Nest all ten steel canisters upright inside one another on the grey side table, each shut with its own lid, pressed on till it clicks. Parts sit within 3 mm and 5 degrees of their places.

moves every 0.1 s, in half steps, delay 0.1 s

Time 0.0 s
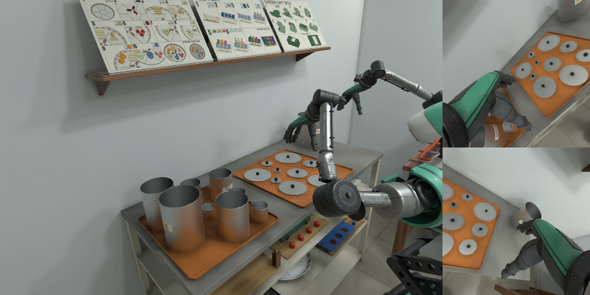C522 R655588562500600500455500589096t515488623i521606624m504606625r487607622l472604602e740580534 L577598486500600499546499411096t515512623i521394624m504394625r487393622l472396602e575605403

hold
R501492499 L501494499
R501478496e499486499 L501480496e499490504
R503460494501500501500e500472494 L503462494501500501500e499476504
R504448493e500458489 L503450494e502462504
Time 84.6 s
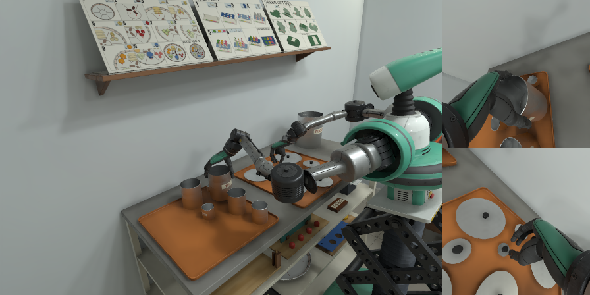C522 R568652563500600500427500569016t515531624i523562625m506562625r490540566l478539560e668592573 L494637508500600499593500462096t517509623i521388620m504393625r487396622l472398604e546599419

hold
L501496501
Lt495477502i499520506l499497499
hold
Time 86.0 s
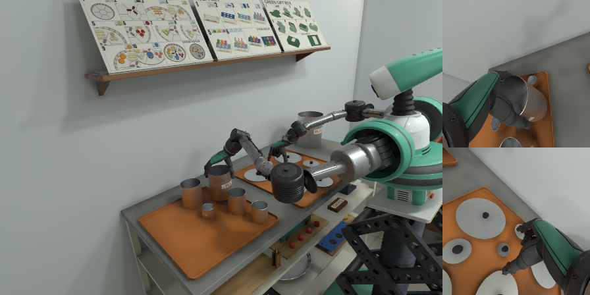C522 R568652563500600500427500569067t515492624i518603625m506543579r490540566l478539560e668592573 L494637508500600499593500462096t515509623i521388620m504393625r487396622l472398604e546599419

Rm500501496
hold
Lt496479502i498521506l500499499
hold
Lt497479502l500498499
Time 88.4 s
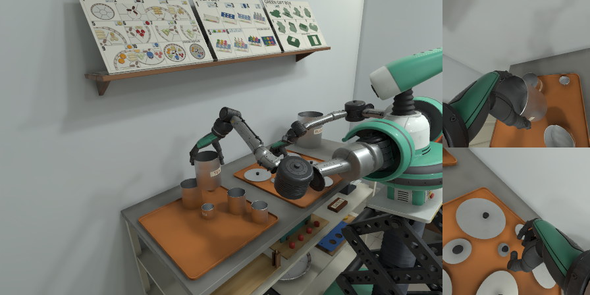C522 R568652563500600500427500569018t517523607i517569608m506544574r490540566l478539560e668592573 L482610484500600499596500473096t516509623i521389620m504393625r488396622l472398604e548591410

L447496404499492501500
Rt500501500 L445498403499492501500
Rt499500500i500498500 L448504406499492501500
Ri500499500 L453526416499492501500
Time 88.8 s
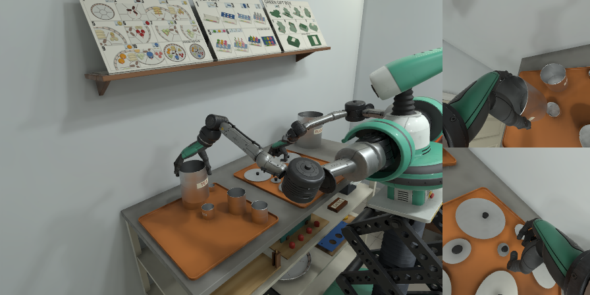C522 R568652564500600500427500569018t517523606i517568608m506544574r490540566l478539560e668592573 L470610463500600499598500479096t516509623i521389620m504393625r488396622l472398604e551588402

Rt500501500i500498500 L465550435499492501500
Rt501502500i500501500 L480578465500492500500
L494596492500492500500t497478502i498523506m500519501l500499499
Ri500501500 L500596500499494501500
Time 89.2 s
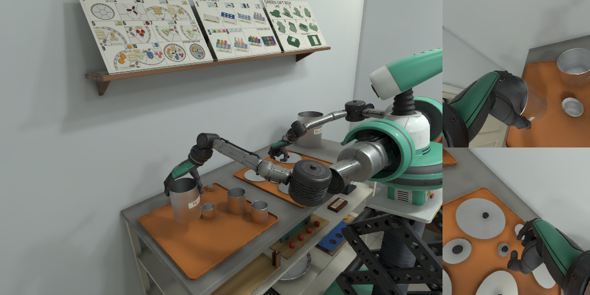C522 R568651563500600500427500569016t517525606i517568608m506544574r490540566l478539560e668592573 L463623451500600499599500485096t516509623i521389620m504393625r488396622l472398604e554587397

Rt500501500 L501582501500496503500
L503558500l500497498
L503536500500498500500
L501514501
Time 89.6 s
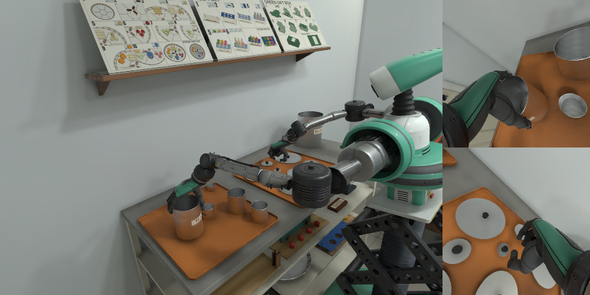C522 R568652563500600500427500569015t517526606i517568608m506544574r490540566l478539560e668592573 L463640451499600499599501487096t517509623i521389620m504393625r488396622l472398604e555588395

hold
L501500499
hold
Lt496486502i499515505m501512501r501506502l500498499
Lt499497501i500504502m500503501r500501500l500499500
L500500500t500501500i500499500m500499500r500499500
Li500500499m500499499r500499500
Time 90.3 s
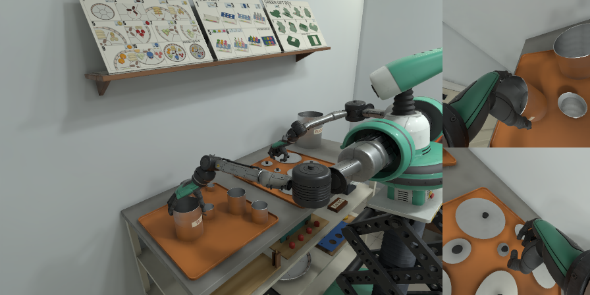C522 R569651563500600500427500569015t517526606i517568608m506544574r490540566l478539560e668592573 L464641451499600498599501488096t517511623i521387620m504393625r487395622l472397603e555588396

Lt500499500i499500499m500498498r500499500l500499499
Lt499500500i499500499m500498498r500498500l500498499
Lt499505499i499493495m500494496r501494497l500492495
Lt497512494i500489492m500494496r501491495l500491494
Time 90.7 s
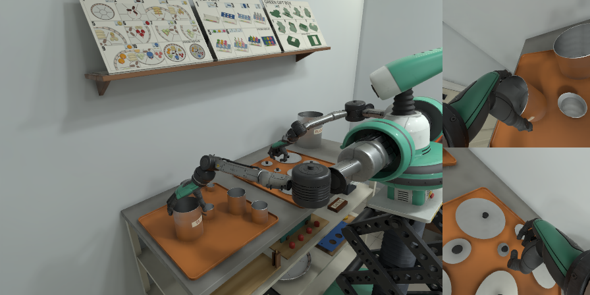C522 R569651563500600500427500569015t517526606i517568608m506544574r490540566l478539560e668592573 L464641452499600498599501488096t518514622i521385618m504390623r487392621l472395602e555589396

Lt497511493i500491494m500496497r501491494l500494496
Lt497508494i500497499r500496497l500497498
Lt502499499i500502502
Lt501496502i500504504r499501501
